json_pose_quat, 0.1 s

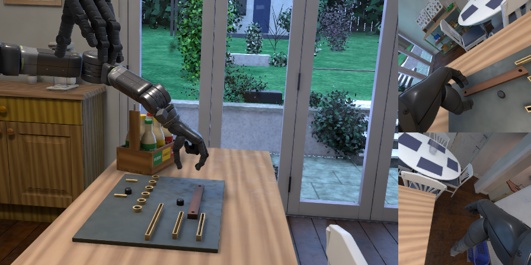R 595 -288 461, 0 0 -100, 94 -34 0, 96, tips 15 -12 123, 21 106 124, 4 106 125, -13 107 122, -28 104 102. L 629 297 110, -1 1 -100, -96 -30 1, 39, tips 15 -20 124, 24 -74 125, 6 -73 125, -10 -40 66, -21 -39 60. Base. Camera 898 -899 494, -19 96 -23, 98 21 4
{"right": {"position": [0.595, -0.288, 0.461], "rotation": [0.000, 0.819, 0.573, -0.001], "gripper": 0.096, "thumb": [0.015, -0.012, 0.123], "index": [0.021, 0.106, 0.124], "middle": [0.004, 0.106, 0.125], "ring": [-0.013, 0.107, 0.122], "little": [-0.028, 0.104, 0.102]}, "left": {"position": [0.629, 0.297, 0.110], "rotation": [0.000, -0.805, 0.594, 0.006], "gripper": 0.039, "thumb": [0.015, -0.020, 0.124], "index": [0.024, -0.074, 0.125], "middle": [0.006, -0.073, 0.125], "ring": [-0.010, -0.040, 0.066], "little": [-0.021, -0.039, 0.060]}, "base": [0.000, 0.000, 0.000]}

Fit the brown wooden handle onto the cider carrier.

{"right": {"position": [0.595, -0.288, 0.460]}, "left": {"position": [0.655, 0.263, 0.080], "rotation": [0.001, -0.763, 0.646, 0.002], "thumb": [0.016, -0.020, 0.124], "little": [-0.022, -0.039, 0.060]}}
